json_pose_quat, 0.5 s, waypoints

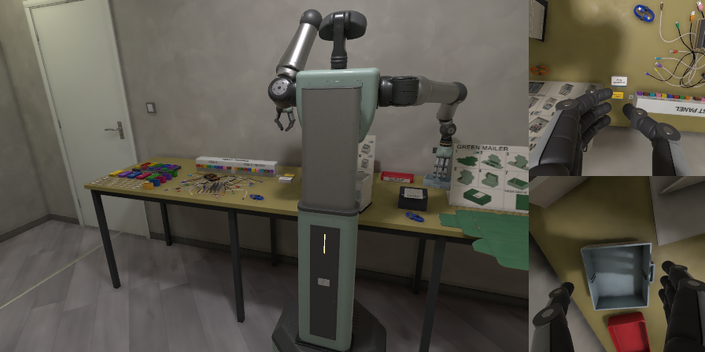R 602 -490 75, 0 0 -100, -96 26 0, 126, tips 0 -74 144, 23 72 146, 0 72 147, -23 71 147. L 398 331 334, 1 1 -100, -1 100 1, 15, tips 0 17 144, 23 -15 146, 0 -16 146, -23 -15 146. Base. Camera -1278 -198 659, 88 35 -32, 35 -93 -4
{"right": {"position": [0.602, -0.490, 0.075], "rotation": [0.002, 0.607, -0.795, -0.001], "gripper": 0.126, "thumb": [0.000, -0.074, 0.144], "index": [0.023, 0.072, 0.146], "middle": [0.000, 0.072, 0.147], "ring": [-0.023, 0.071, 0.147]}, "left": {"position": [0.398, 0.331, 0.334], "rotation": [0.003, -0.006, 1.000, 0.005], "gripper": 0.015, "thumb": [0.000, 0.017, 0.144], "index": [0.023, -0.015, 0.146], "middle": [0.000, -0.016, 0.146], "ring": [-0.023, -0.015, 0.146]}, "base": [0.000, 0.000, 0.000]}

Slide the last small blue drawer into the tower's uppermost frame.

{"right": {"position": [0.602, -0.483, 0.040], "rotation": [-0.001, 0.607, -0.795, 0.002], "index": [0.023, 0.072, 0.147]}, "left": {"position": [0.398, 0.331, 0.335], "gripper": 0.016, "thumb": [0.000, 0.018, 0.144], "ring": [-0.023, -0.016, 0.146]}}
